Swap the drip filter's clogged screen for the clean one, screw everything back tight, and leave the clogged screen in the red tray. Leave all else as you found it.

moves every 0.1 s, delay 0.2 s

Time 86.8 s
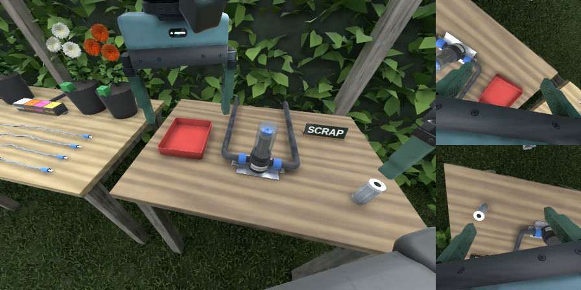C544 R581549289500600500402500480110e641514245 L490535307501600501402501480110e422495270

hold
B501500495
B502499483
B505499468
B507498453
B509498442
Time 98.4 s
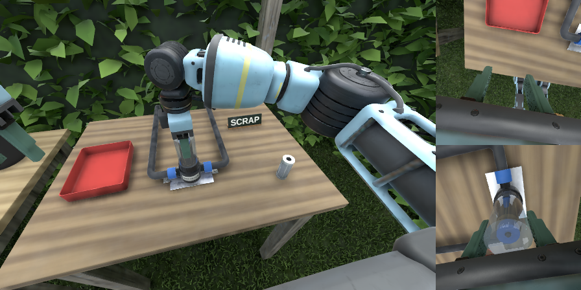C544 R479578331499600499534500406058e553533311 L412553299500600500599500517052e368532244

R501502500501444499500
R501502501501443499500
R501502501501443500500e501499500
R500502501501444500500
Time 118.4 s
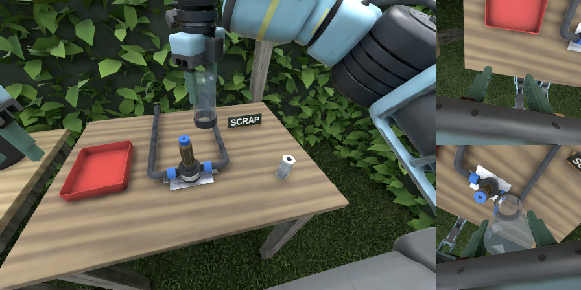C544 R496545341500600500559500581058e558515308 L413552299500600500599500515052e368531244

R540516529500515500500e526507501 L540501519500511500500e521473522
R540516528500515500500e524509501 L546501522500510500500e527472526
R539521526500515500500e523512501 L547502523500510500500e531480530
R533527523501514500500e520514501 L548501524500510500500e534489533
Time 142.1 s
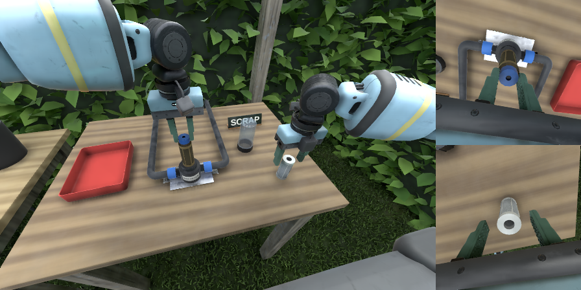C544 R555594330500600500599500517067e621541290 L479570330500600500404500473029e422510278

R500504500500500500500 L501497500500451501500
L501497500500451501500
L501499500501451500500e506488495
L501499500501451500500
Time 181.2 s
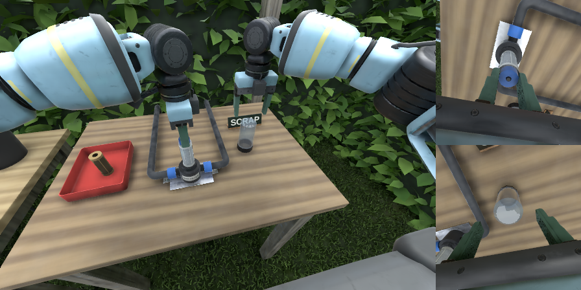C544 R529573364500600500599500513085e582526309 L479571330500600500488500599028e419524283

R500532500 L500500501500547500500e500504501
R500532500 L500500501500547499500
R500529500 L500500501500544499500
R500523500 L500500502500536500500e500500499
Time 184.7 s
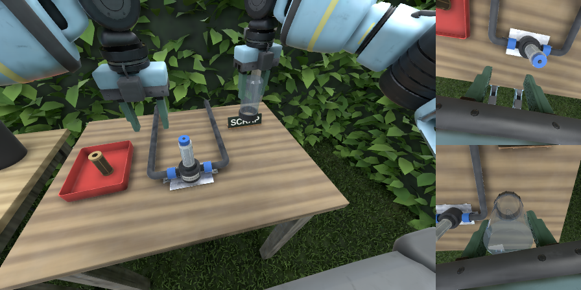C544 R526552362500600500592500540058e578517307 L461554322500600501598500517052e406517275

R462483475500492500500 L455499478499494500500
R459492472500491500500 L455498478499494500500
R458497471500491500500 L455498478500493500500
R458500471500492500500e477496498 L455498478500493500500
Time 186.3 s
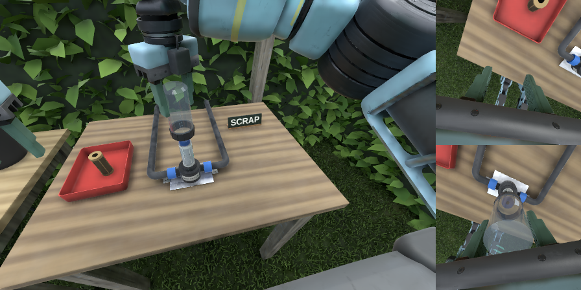C544 R479546331500600500566500575058e549510305 L412552298500600500589500545052e368522240

R500515499500493500500
R500524500500492499500
R500531500500492500500e505513506
R500536500499492500500e506515506
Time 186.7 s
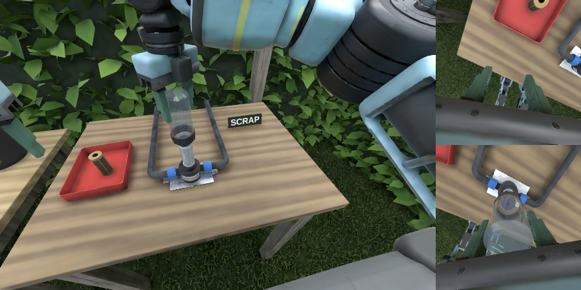C544 R479551330500600500561500579058e550512306 L412552298500600500589500545052e368522240

R501536500499492500500
R500534499500492500500
R500529499500493500500
R500521500500496500500
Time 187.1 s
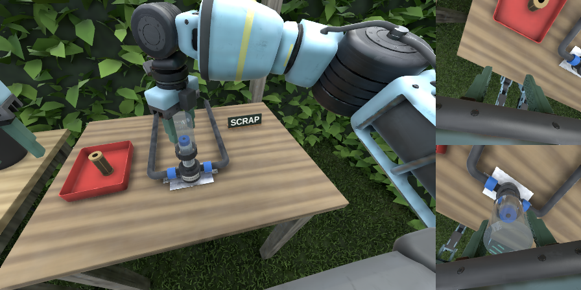C544 R479566330500600500551500586058e552519308 L412552299500600500589500545052e368522240

R500514500
R500510500
R500509500500503500500
R500506500500523500500e501497499
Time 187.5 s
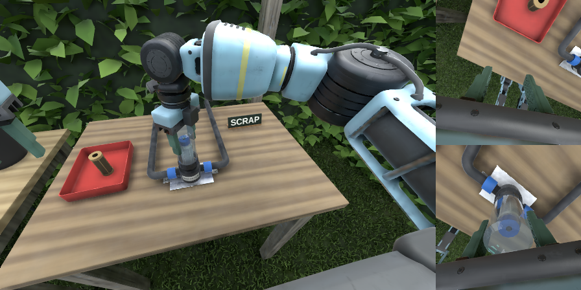C544 R479576330500600500547500588058e553526310 L412552299500600500589500545052e368522240

R500503499500544500500e500495499
R500503499500553500500
R500503499501555500500e500495499
R500503500501556500500
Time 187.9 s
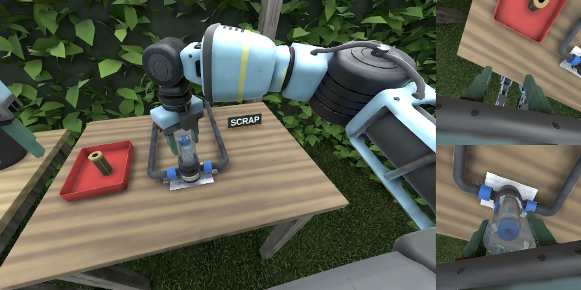C544 R479576330500600500580500560058e553524310 L412552298500600500589500545052e368522240

R500503500501556500500e499495499
R501503500501556500500e501492498
R501503500501556500500
R501504500501556500500e500495499
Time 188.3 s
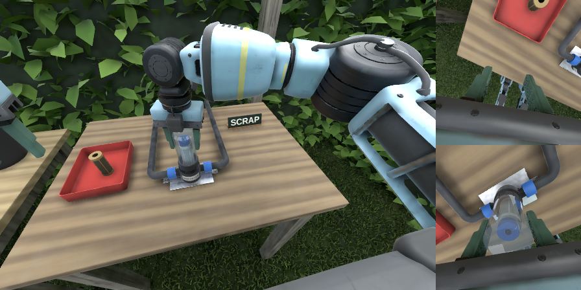C544 R479576330500600499598500482058e553523310 L412552299500600500589500545052e368522240

R501504500501556499500e499491497
R501504500501556499500e498491497
R501504499501556499500e498494498
R502504499501555499500e500494498
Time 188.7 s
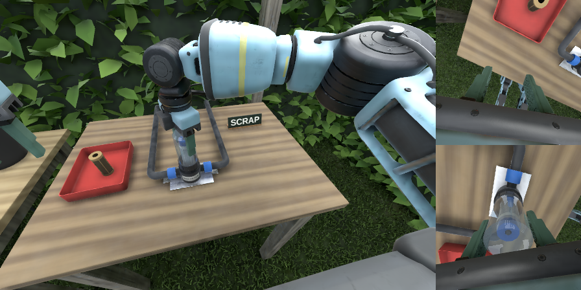C544 R479576331499600499552500415058e552519309 L412552299500600500589500545052e368522240

R502504499500556499500e498491497
R502504499500556499500e497489496
R502504499500556499500 L500500500
R502504499500555499500
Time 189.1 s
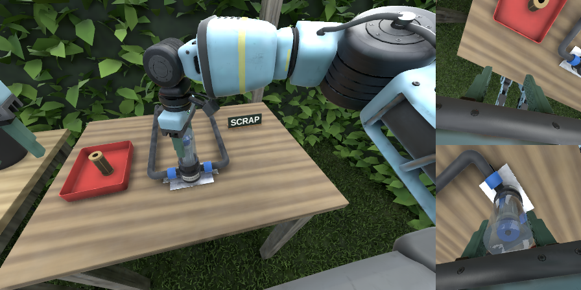C544 R479577331499600500471500404058e552516307 L412552299500600500589500545052e368522240

R502504499500556499500e497491496
R502504499500556499500e495489495
R502504498500556499500e496490495
R502504498500556499500e495489494
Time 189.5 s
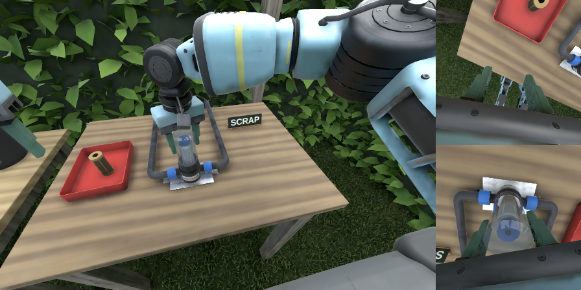C544 R479577331499600500410499457058e551512306 L412552299500600500589500545052e368522240

R502504498500556499500e495491495
R502504498500556499500e494490494
R502504498500556499500e493489493
R502504499500555499500e493489493
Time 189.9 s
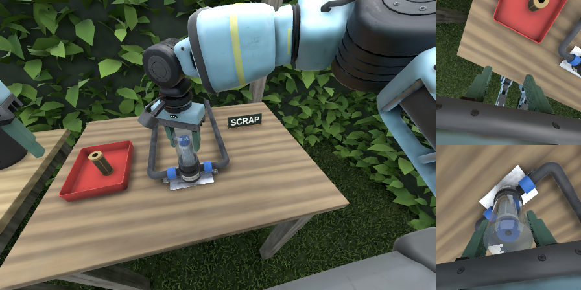C544 R479576331499600500408499538058e550507303 L412552299500600500589500545052e368522240

R502505499500555499500e492489492
R502505499500556499500e492489491
R502505499500552499500e492491492
R502505499500533499500e495494495
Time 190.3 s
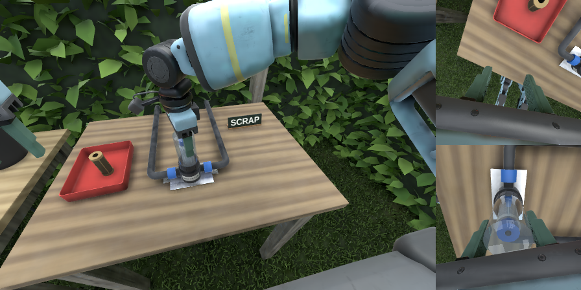C544 R479577331500600500466500594058e547502300 L412552299500600500589500545052e368522240

Re497498498
hold
hold
R502505499500501499514
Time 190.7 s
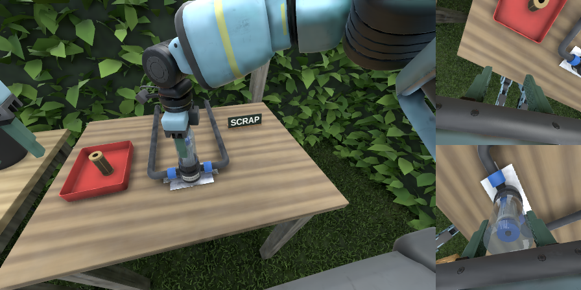C544 R479577331500600500504500600058e545499298 L412552299500600500589500545052e368522240

hold
hold
R500500500500500500500
R499499500500496500500
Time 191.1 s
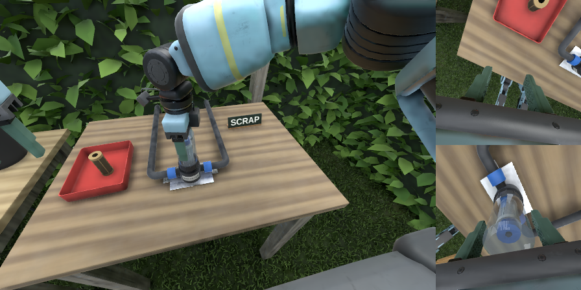C544 R479578330500600500505500600072e544499298 L412552298500600500589500545052e368522240

R499499500500477500500e508512509
R500499500500456500500
R501499501499447500500
R500498500499445500500e505510507
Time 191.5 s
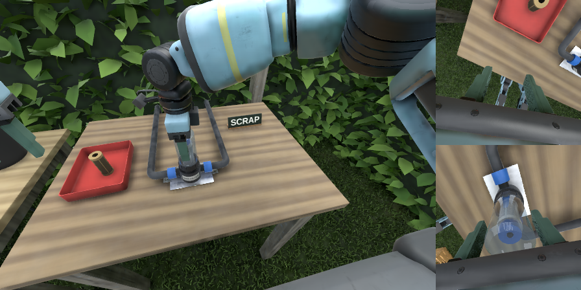C544 R479577330500600500471500596072e547503301 L412552298500600500589500545052e368522240

R499499500500445500500
R499499500500445500500
R500500500499445500500e504511506
R500499500499445500500
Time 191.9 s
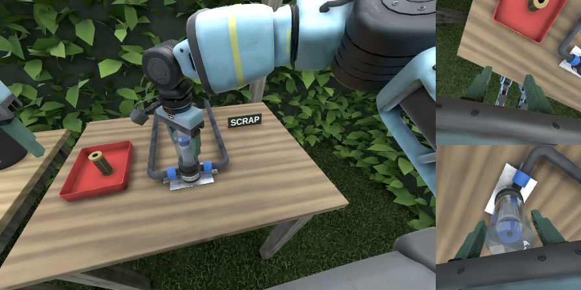C544 R479577330500600500414500552072e549507303 L412552299500600500589500545052e368522240

R499499500499445500500e502509504
R500499500500445500500
R500499500500445500500
R500500500500446500500e501509504
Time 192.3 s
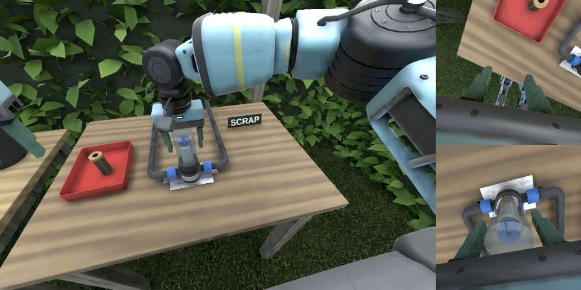C544 R479577330500600500404500471072e551512306 L412553299500600500589500545052e368522240

R500500500499445500500
R500500500500445500500e502508503
R500501500500445500500
R500500500500445500500e501506502
